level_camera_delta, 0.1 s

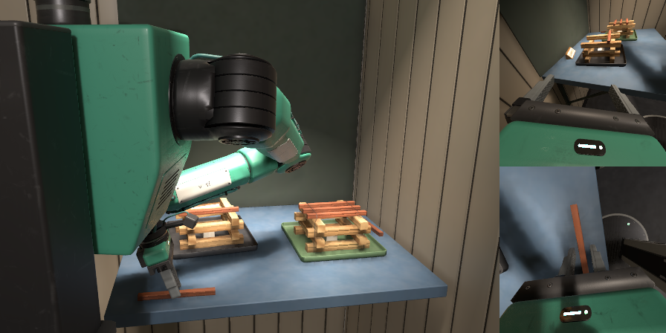R -166 487 807, 30 95 4, 14 0 -99, 29. L -474 398 1029, 83 24 50, 43 30 -85, 110. Base. Camera 510, 0 25 97, 100 0 0

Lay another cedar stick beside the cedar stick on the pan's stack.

R503511501500500500500 L500500500500500500500 B500500500
